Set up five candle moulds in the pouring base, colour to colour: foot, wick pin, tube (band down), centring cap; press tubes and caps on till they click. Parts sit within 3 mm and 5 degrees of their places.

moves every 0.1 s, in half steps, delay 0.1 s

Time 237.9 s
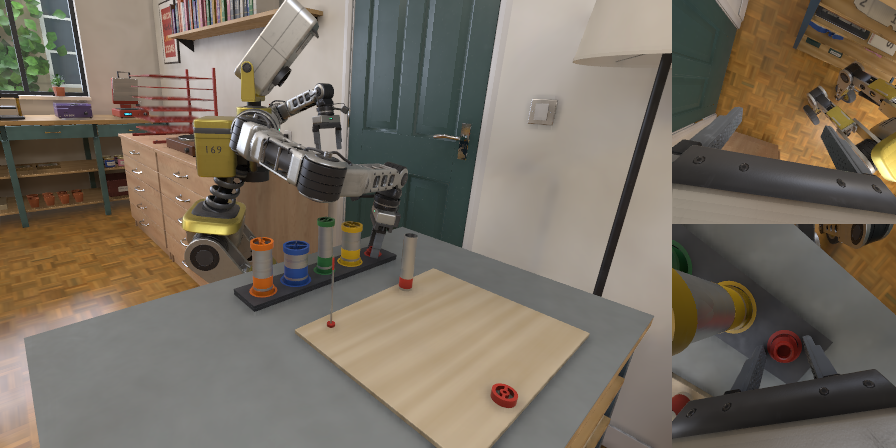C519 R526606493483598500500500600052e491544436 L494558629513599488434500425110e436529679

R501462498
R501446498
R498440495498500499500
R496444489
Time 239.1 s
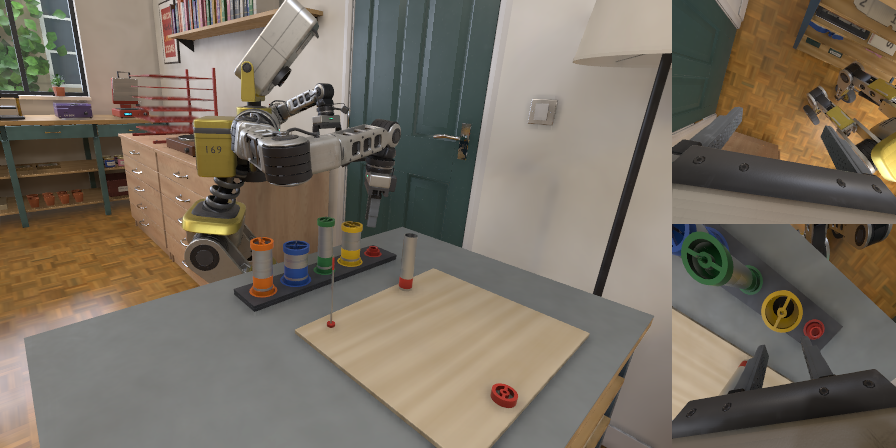C519 R520579473494600500500500600046e471533424 L494558629513599488434500425110e436529679

R472474412500500487500
R470474407500500487500
R467474403500500487500e398492488
R469474404500500487500e404500498
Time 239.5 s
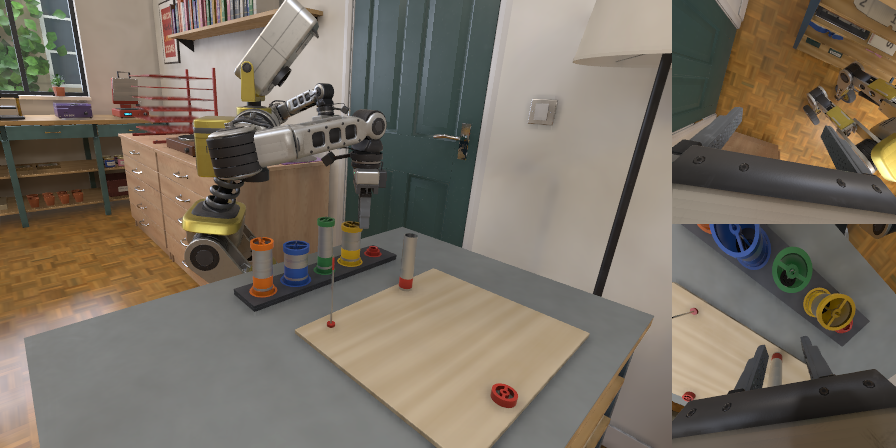C519 R513573452504600500500500600046e448531420 L494558629513599488434500425110e436529679

R468474406500500487500
R468474406498500486500
R469474404498500486500
R469474404500500487500
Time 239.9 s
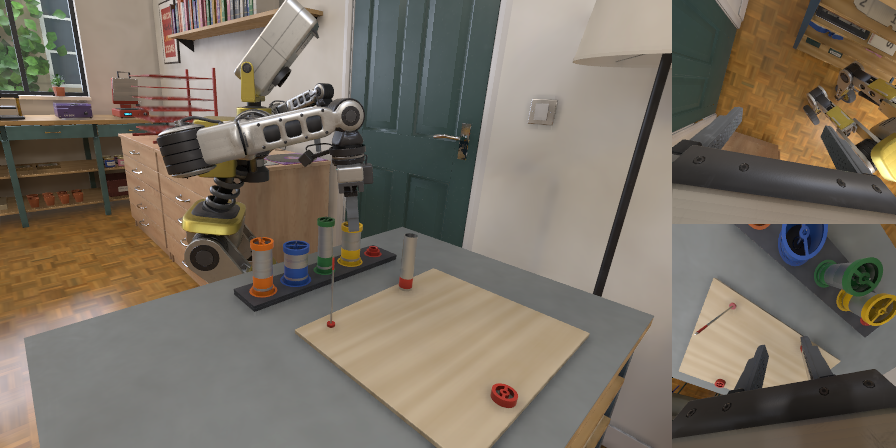C519 R507567431515599500500500600046e429531421 L494558629513599488434500425110e436529679

R471476410500500487500e450512512
R472480417500500487500
R476490432499500488500
R482500448499500493500
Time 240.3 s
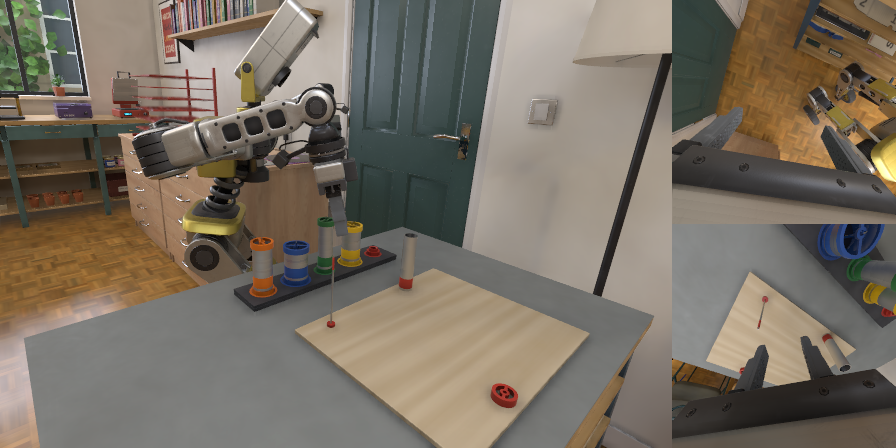C519 R501563413525597500500500600046e419533424 L494558629513599488434500425110e436529679

R490516465500500496500
R493526477499500497500
R496524489
R499516497
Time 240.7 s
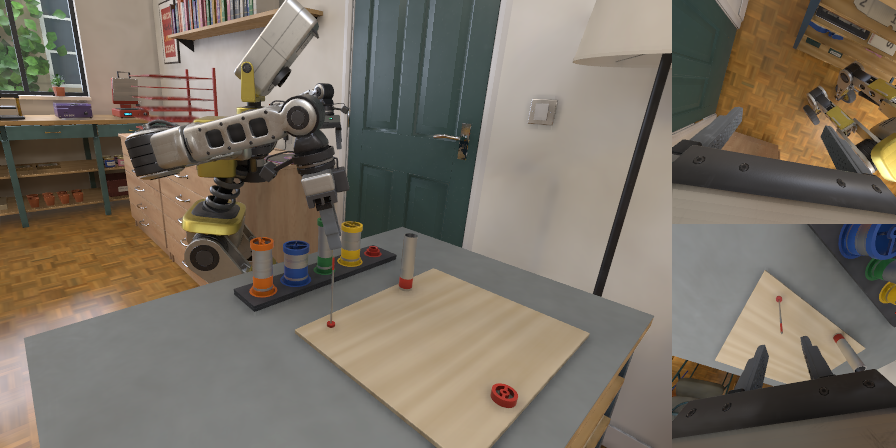C519 R499567407527596500500500600046e416533425 L494558629513599488434500425110e436529679

R500508500
R500504500
hold
hold
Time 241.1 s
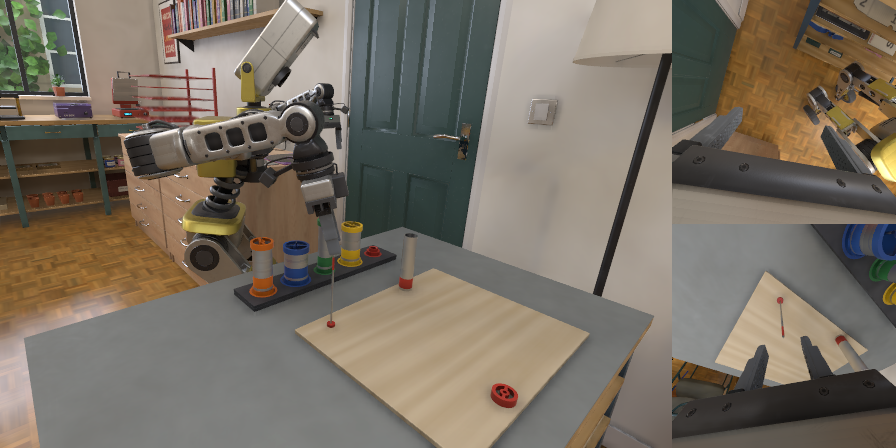C519 R499569407527596500500500600046e416533426 L494558629513599488434500425110e436529679

hold
R501508503500500500476
R501520503e497508501
R502532501e497510503
R500538500e492506503
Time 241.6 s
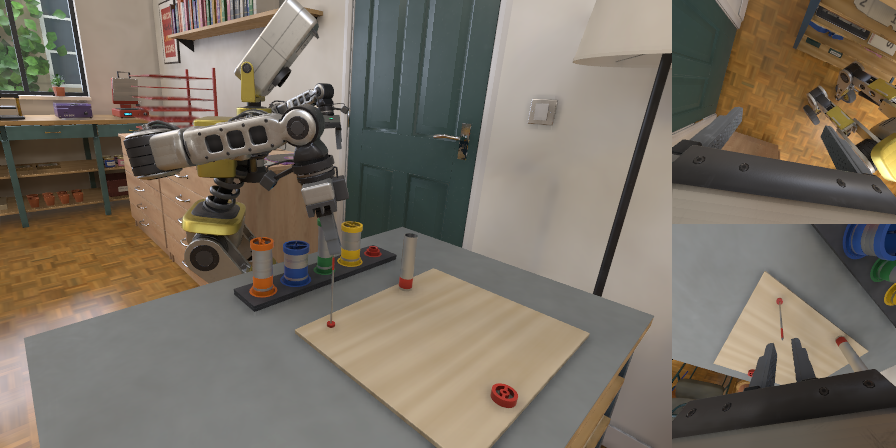C519 R499572408527596500500500600022e416535426 L494558629512599488434500425110e436529679

R500530500e492502503 Le502502501
R499518502
R502508501
hold
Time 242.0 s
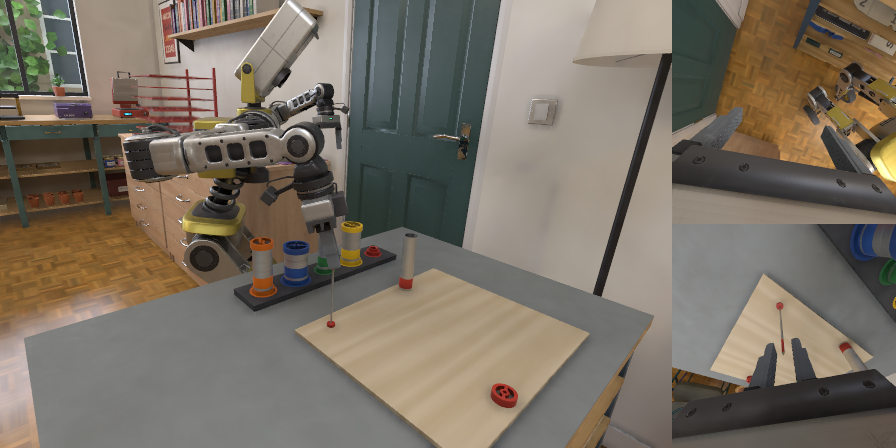C519 R499577408527596500500500600022e415535426 L494558629513599488434500425110e436529679

hold
R500500500500500500478
hold
hold
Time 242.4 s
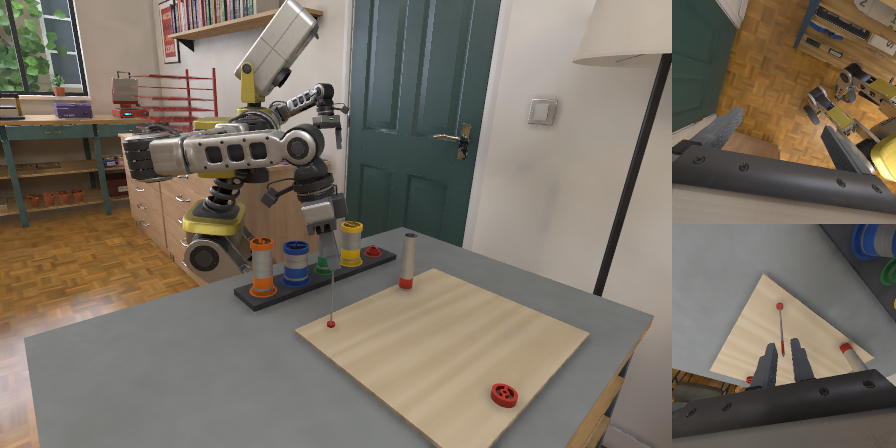C519 R499577408527596500500500600002e415535426 L494558629513599488434500425110e436529679

hold
hold
hold
R500490500
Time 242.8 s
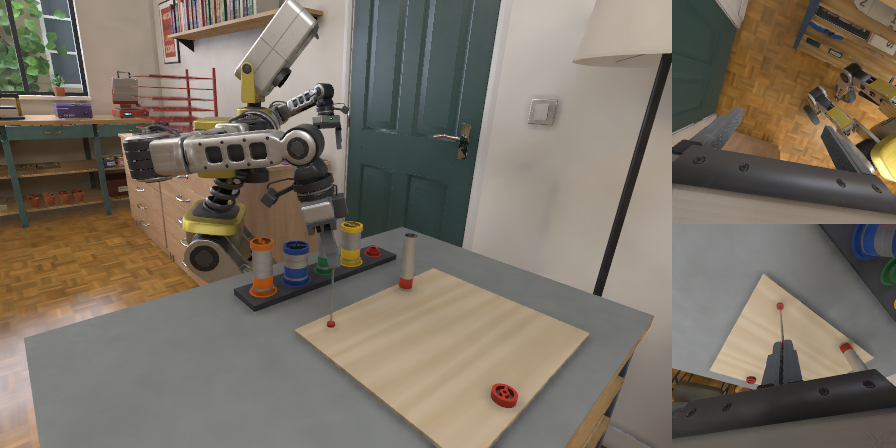C519 R499577408527596500500500600002e415535426 L494558629513599488434500425110e436529679

R500478500
R501466503
R503456508500498500500
R505452518500494500500
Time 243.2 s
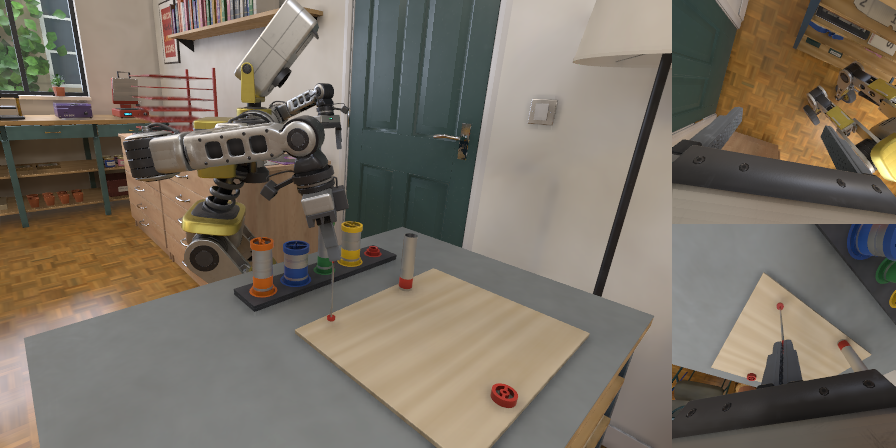C519 R499572408527596500500500600002e416534426 L494558629513599488434500425110e436529679

R509456528500490500500
R514462537500488500500e516504494
R517466545500486500500
R520470553500482500500
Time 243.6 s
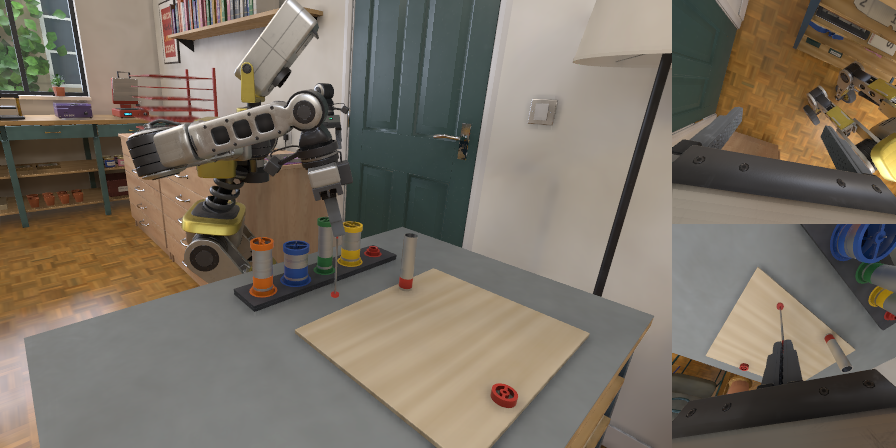C519 R501562415528596502492500600002e420533424 L494558629513599488434500425110e436529679

R522474563500480500500
R526476573502476501500
R529478584502472501500
R532478594500470500500e555500486
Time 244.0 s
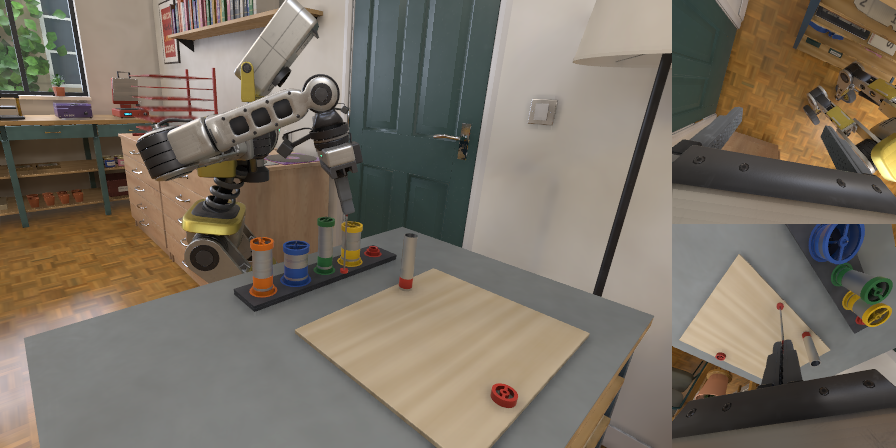C519 R507556430526596507475500597002e427532422 L494558629513599488434500425110e436529679

R533478601501468498500e566502486
R534478604503466499500
R535478602502468501500
R533480597500470500500
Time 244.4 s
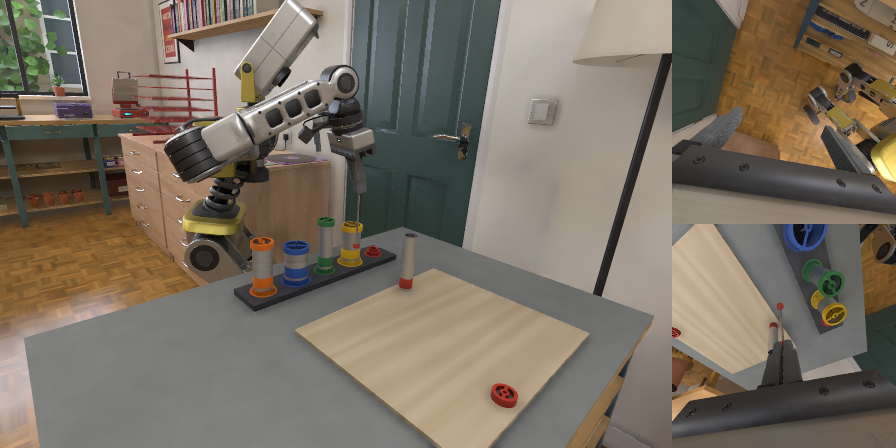C519 R514551452524596513452500588002e444531420 L494558629513599488434500425110e436529679

R530482589500470500500
R526486578500474500500
R525494571501478498500
R520504562503480499500
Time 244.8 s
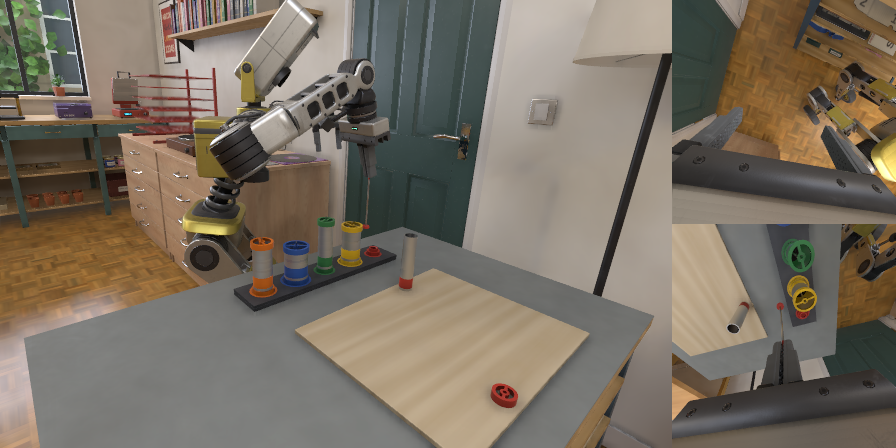C519 R520548471521596517435501576002e462530421 L494558629513599488434500425110e436529679

R518512552502482501500
R516520542500486500500
R513528534500490500500
R507538523500492500500
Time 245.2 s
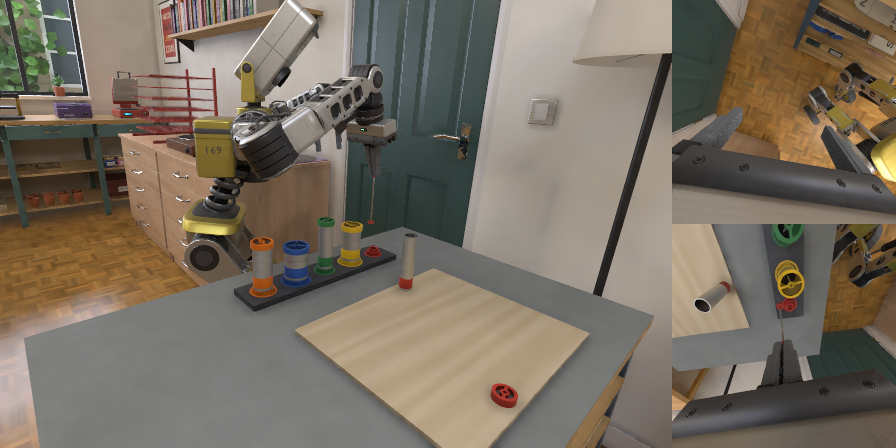C519 R524551482519596520426500567002e470530424 L494558629513599488434500425110e436529679

R504546515500494500500
R501550507
R501552503
R500538500
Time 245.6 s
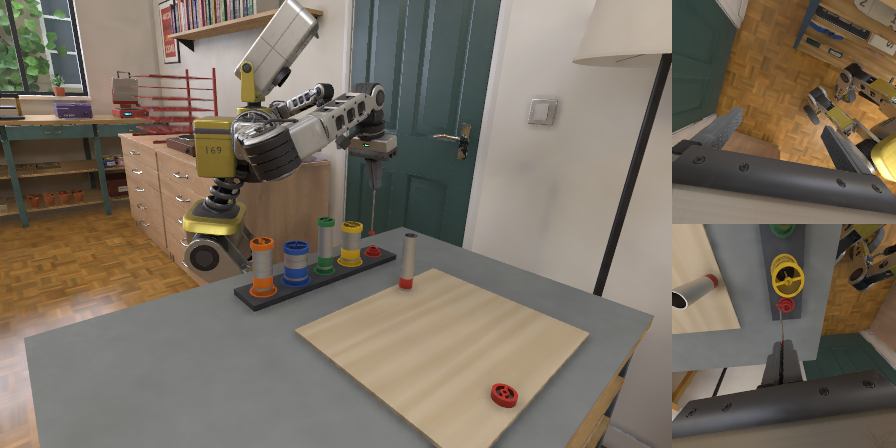C519 R524562485517596521424500565002e468532423 L494558629513599488434500425110e436529679

R501522498
hold
R500502500
hold
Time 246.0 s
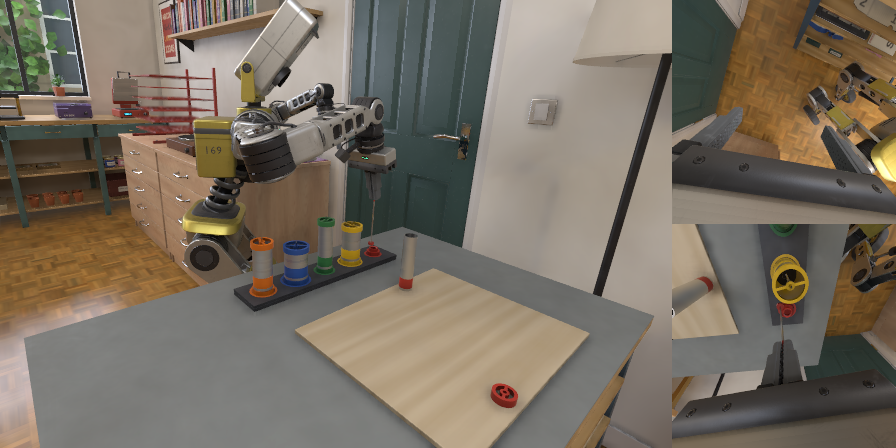C519 R525566485518596521424500565002e468532423 L494558629513599488434500425110e436529679

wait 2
R501500507
R506502516
R510506527
R514510533e531500510
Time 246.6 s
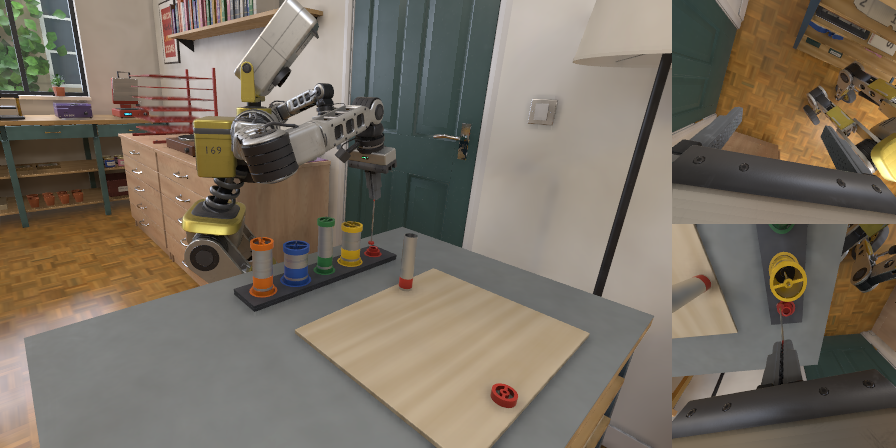C519 R525567488518596521424500565002e471533424 L494558629513599488434500425110e436529679

R511514529e526498510
R508520521 Le502504501
R504520511e508504502
R501516503
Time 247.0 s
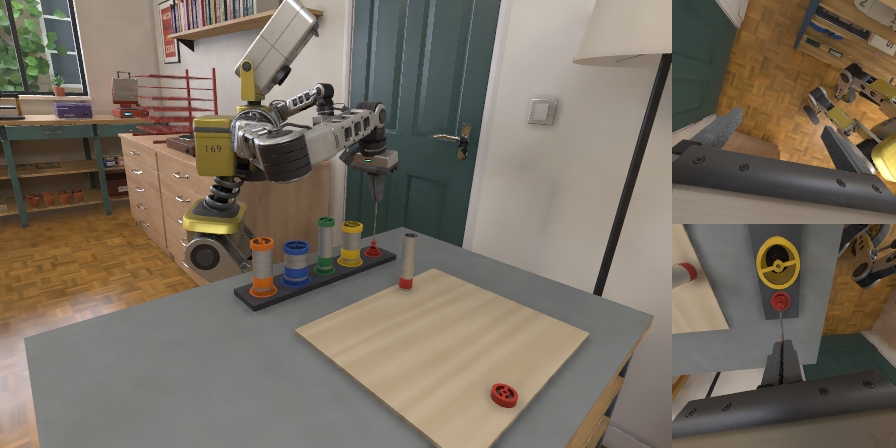C519 R527570493517596521424500565002e476533426 L494558629513599488434500425110e436529679

R500512500
R500512500
R500512500
R498512499
